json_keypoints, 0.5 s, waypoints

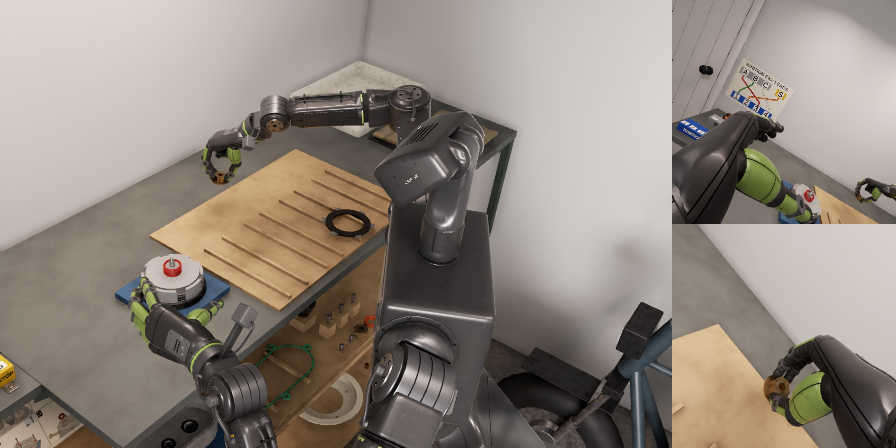R 496 -524 126, 10 -5 -99, 98 -16 11, 19, tips 16 30 123, 24 62 125, 6 64 125, -10 42 56, -22 42 51. L 408 107 304, 16 -96 -24, -97 -10 -24, 96, tips 15 12 123, 21 -106 124, 4 -106 125, -13 -107 122, -28 -104 102. Base. Camera 135 987 1107, 4 -81 -58, -99 -11 9
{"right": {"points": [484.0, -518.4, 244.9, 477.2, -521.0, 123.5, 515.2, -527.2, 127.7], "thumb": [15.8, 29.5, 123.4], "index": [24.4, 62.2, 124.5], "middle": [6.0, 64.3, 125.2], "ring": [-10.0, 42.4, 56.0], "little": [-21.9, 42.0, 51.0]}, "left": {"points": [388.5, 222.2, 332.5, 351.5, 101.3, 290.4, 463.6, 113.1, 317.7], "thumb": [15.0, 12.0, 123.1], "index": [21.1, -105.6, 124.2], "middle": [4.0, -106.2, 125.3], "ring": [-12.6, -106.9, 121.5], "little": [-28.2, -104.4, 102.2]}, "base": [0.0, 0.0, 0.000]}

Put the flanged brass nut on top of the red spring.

{"right": {"points": [466.4, -378.6, 311.4, 510.5, -399.2, 201.0, 531.7, -397.8, 211.8], "thumb": [16.6, 48.7, 117.2], "index": [22.4, 54.5, 122.0], "middle": [5.8, 53.0, 120.8], "ring": [-10.1, 42.6, 55.7], "little": [-21.6, 42.1, 51.1]}, "left": {"points": [388.3, 222.0, 332.4, 351.4, 101.0, 290.3, 463.5, 112.9, 317.7]}, "base": [0.0, 0.1, 0.000]}
